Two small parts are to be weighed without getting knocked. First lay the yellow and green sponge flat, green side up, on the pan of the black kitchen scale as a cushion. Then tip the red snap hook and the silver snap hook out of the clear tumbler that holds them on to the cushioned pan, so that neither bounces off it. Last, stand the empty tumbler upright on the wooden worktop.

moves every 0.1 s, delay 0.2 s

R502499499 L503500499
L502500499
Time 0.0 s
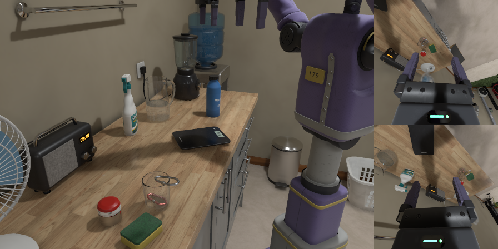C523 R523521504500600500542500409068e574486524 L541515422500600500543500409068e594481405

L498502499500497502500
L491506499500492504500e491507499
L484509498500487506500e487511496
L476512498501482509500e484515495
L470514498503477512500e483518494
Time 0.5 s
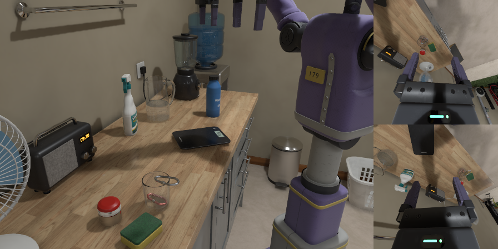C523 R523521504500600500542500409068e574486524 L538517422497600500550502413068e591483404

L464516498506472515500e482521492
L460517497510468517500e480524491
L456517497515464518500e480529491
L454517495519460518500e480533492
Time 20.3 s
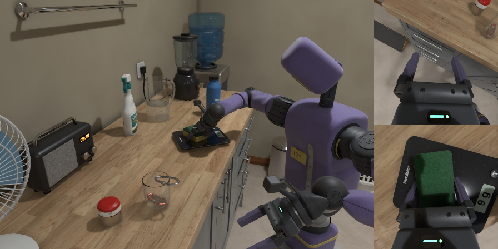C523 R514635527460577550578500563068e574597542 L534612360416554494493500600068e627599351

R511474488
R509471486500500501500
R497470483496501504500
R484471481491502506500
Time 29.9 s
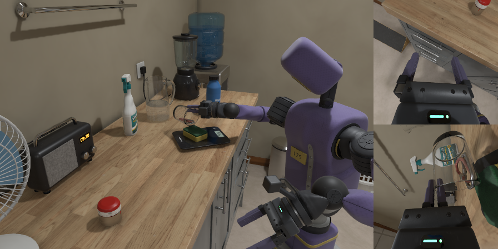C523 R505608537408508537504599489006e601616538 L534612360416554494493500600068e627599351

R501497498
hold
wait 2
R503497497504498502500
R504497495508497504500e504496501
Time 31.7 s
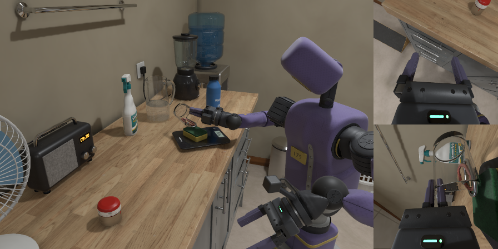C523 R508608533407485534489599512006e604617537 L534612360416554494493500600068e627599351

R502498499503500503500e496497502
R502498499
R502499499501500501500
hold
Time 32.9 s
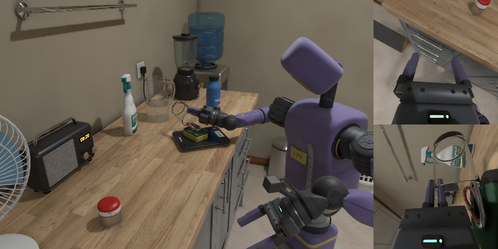C523 R504608538408480533485598516006e601614539 L534612360416554494493500600068e627599351

R491495514
R493493511496501497500
R495490508492501494500
R496489507489500492500
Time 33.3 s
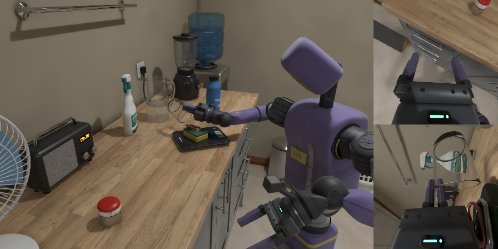C523 R499607544408481534486598515006e598611541 L534612360416554494493500600068e627599351

R495488508488500491500
R494488509487500489500
R494489510485500488500
R494489510484500488500
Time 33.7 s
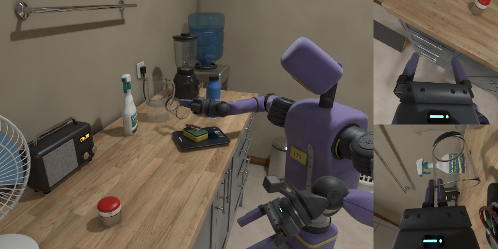C523 R496603548407501536500600497005e595599544 L534612360416554494493500600068e627599351

R493489507483501488500e488474501
R492489494483502488500e482482500
R491490477484502489500
R491492459486503490500
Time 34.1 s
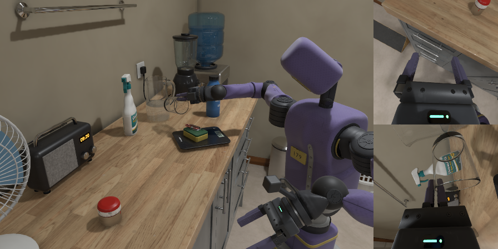C523 R493599552409525533517595475005e592589545 L534611360416554494493500600068e627599351

R492494447487504491500
R493495442487505493500
R494496440488505493500
R495498440488504493500
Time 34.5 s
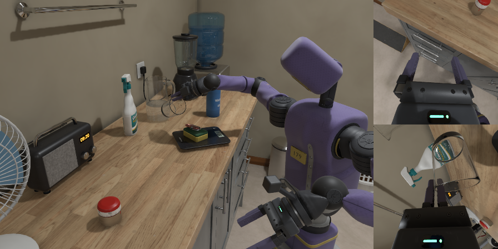C523 R488597532418550529532581451005e574587542 L534612360416554494493500600068e627599351

R496499440487504494500
R497500440487505494500
R498501440487505494500
R498502440487505494500
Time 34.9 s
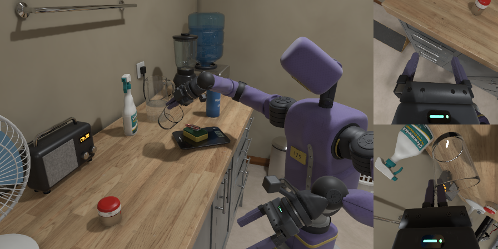C523 R486597506427564523537566434005e552590531 L534612360416554494493500600068e627599351

R498504440487505494500e466499458
R498504440487504495500
R498504441487504495500
R498507444486504495500
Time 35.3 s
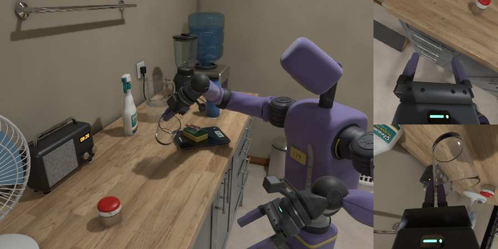C523 R484599480436575515537547420005e538590514 L534612360416554494493500600068e627599351

R498509449487504496500
R497510453488504496500
R496511457489504496500
R496514463489504497500
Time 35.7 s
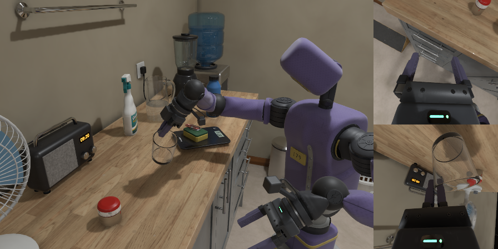C523 R482602458442581504535530411005e532591501 L534612360416554494493500600068e627599351

R496516467489503497500
R496516473489503498500
R497517479490503498500
R498517484492503498500
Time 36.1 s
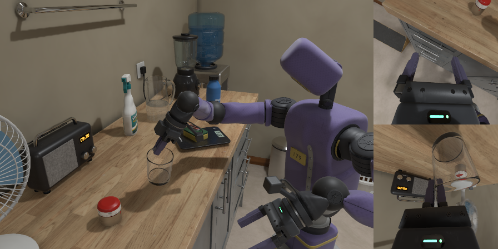C523 R480609441447585494531513406005e530594488 L534612360416554494493500600068e628599351

R498516488494502499500
R499514492
R500511495
R500509498
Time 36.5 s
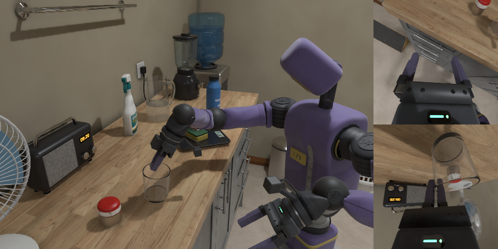C523 R479618432450585486527500404005e530599483 L534612360416554494493500600068e628599351

R500507500499500500520
hold
R501502502
hold
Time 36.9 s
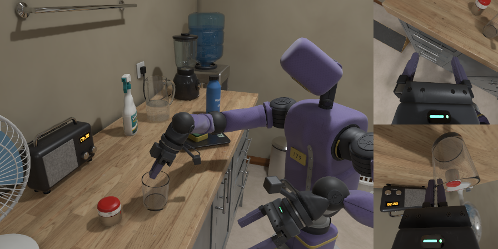C523 R478621430449585485527500404005e531600482 L534612360416554494493500600068e628599351

hold
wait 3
R501499503
hold
R501500502
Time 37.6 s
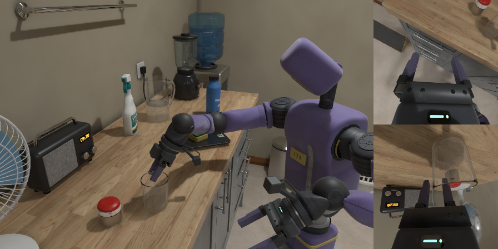C523 R478622430450585485527500404025e531601483 L534612360416554494493500600068e628599351

hold
hold
R503490502499500499500
R504480502499500499540
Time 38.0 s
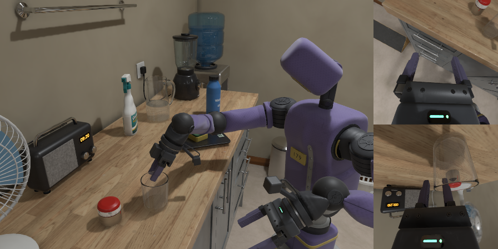C523 R478622431450585485527500404025e531601483 L534612360416554494493500600068e627599351

R505474502500500500540
R505471503500500500540e499482496
R505469508500500500534
R506470512
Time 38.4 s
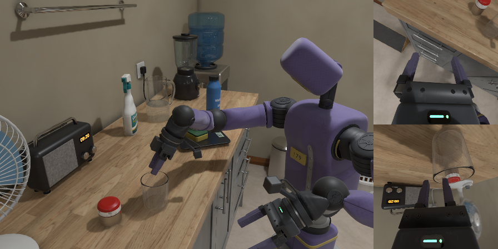C523 R479613431450585485528499404041e530595482 L534612360416554494493500600068e628599351

R505474512
R504478510
R503487507
hold
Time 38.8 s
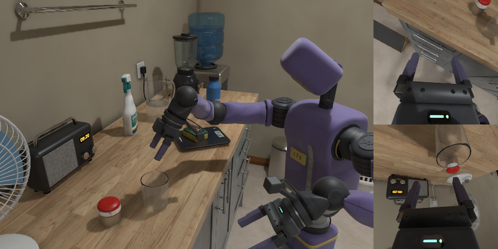C523 R481602434450585485528499404067e530590484 L534612360416554494493500600068e628599351

hold
hold
hold
hold
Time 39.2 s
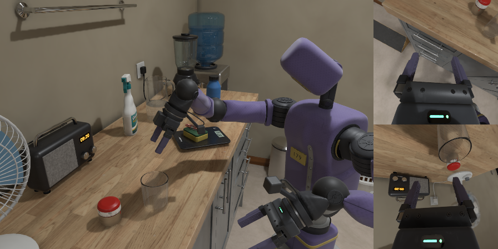C523 R481599436450585485527499404067e530589484 L534612360416554494493500600068e627599351

hold
hold
hold
hold
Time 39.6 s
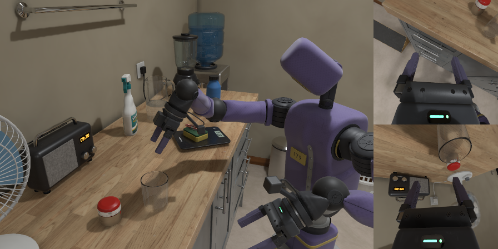C523 R481599436450585485527499404067e530589484 L534612360416554494493500600068e627599351

hold
hold
hold
hold
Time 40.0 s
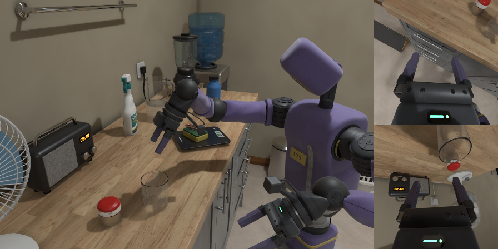C523 R481599436450585485527499404067e530589484 L534612360416554494493500600068e627599351

done
